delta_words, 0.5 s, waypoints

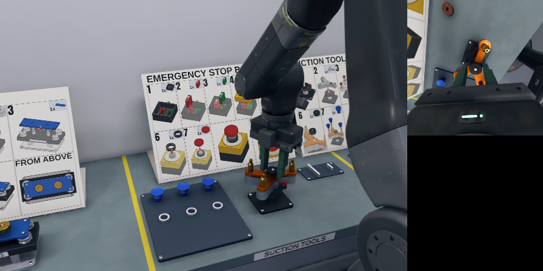R 160 450 700, 0 100 0, 71 0 -70, 37. Base. Camera 548, 0 46 89, 100 1 0

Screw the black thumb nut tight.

R right 0 ccw 68 B500500500
